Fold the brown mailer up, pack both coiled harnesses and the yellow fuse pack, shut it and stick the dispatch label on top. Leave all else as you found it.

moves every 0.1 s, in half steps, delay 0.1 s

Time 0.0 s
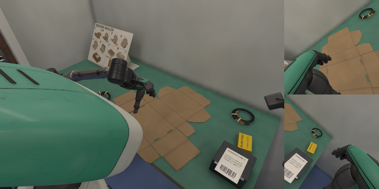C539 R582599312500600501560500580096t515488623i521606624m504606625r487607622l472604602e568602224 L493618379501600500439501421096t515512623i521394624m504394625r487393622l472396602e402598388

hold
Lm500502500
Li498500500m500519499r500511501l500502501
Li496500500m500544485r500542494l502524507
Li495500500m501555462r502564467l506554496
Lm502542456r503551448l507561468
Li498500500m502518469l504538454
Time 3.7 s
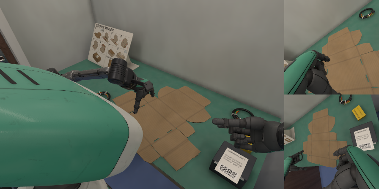C539 R541590325412517544538579547072t515488623i515606624m506544574r490540566l479539560e564595213 L493618379501600500439501421072t515512623i515394624m506456574r490460566l479461559e402598388

R498446516472546620500
R516444518469546625500
R534446522471544627500e486488478
R551448526473542630500e488494482
R567452528476542632500e489496487
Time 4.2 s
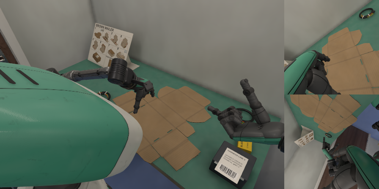C539 R546574331458455579452585523072t515488623i515606624m506544574r490540566l479539560e560591206 L493619379500600500439501421072t515512623i515394624m506456574r490460566l479461559e402598388

R579464529478540632500
R585478532483538631500
R580484538488538617500
R568492542491538598500
R554504541490536581500
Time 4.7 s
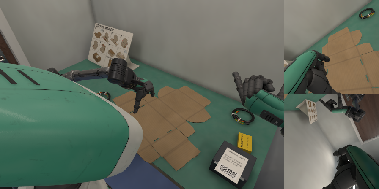C539 R569567341539470587409501541072t515488623i515606624m506544574r490540566l479539560e559591206 L493618379501600500439501421072t515512623i515394624m506456574r490460566l479461559e402598388

R540520535485532577500
R527538529479526574500e520526537
R516552520473522571500e516530532
R513568510468522569500e515530528
R521572494466524564500e511528527
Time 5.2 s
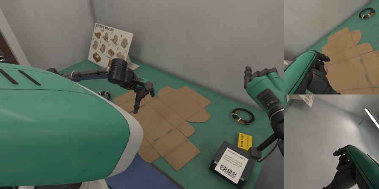C539 R579578348563524574438458566072t515488623i515606624m506544574r490540566l479539560e565597214 L493618379501600500439501421072t515512623i515394624m506456574r490460566l479461559e402598388

R528578483464524562500e509526523
R527576475463524558500e508522521 L500498500
R516570470463520554500e506520519
R502564466464518552500e506518519
R495558461466516548500e504518517
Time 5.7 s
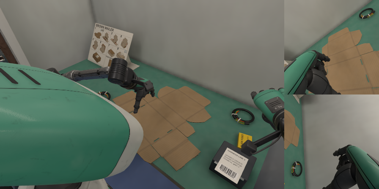C539 R584601342548575545477461589072t515488623i515606624m506544574r490540566l479539560e567604220 L493618379501600500439501421072t515512623i515394624m506456574r490460566l479461559e402598388

R487550460467512542500e504518517
R482546462469508539500e502518514
R480538463472506535500e502516514
R480530465474504531500e503514512
R478524467477502525500e502510514
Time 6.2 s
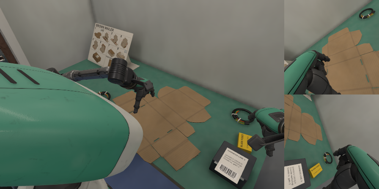C539 R579614330518597518496483598072t515488623i515606624m506544574r490540566l479539560e567608223 L493618379501600500439501421072t515512623i515394624m506456574r490460566l479461559e402598388

R481518472479502522500e501510510
R483514476482502518500e501510510
R486510480486500514500e501508508
R492506485491500509500e502506504
R495504491495500505500
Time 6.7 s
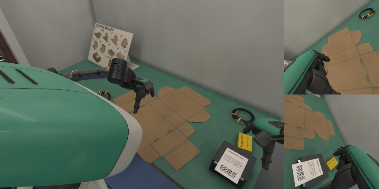C539 R574618323502600502499498600072t515488623i515606624m506544574r490540566l479539560e567610225 L493618379500600500439501421072t515512623i515394624m506456574r490460566l479461559e402597388

hold
hold
hold
hold
B500501499
B499507496
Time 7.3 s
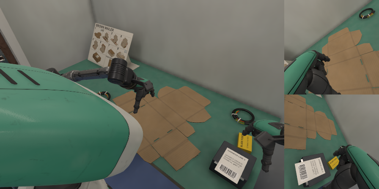C539 R573619322500600501499499600072t515488623i515606624m506544574r490540566l479539560e568611225 L493618379501600500439501421072t515512623i515394624m506456574r490460566l479461559e402598388

B498516491
R496496502498500500500 B497526486
B497534481
R494498503 B496542476
B496549472
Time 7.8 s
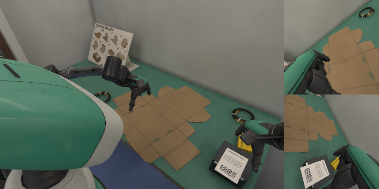C539 R567618322500600500503500600072t515488623i515606624m506544574r490540566l479539560e557611226 L489618382500600501436501423072t515512623i515394624m506456574r490460566l479461559e398598395

B496554469
B496558467
B495560466
B495561465
B495560466
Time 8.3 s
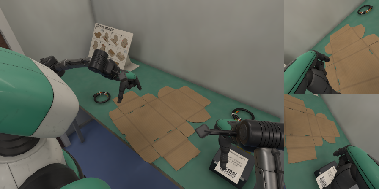C539 R546618325500600500515500599072t515488623i515606624m506544574r490540566l479539560e528611230 L477618394501600500427501432072t515512623i515394624m506456574r490460566l479461559e389598416

B495558467
B495554469
B496549472
B496542477
B497534481
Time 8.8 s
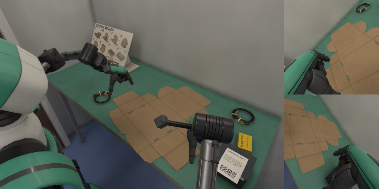C539 R529618329500600500525500597072t515488623i515606624m506544574r490540566l479539560e498611237 L467618405501600500420501440072t515512623i515394624m506456574r490460566l479461559e382598438

B497525486
B498515491
hold
hold
hold
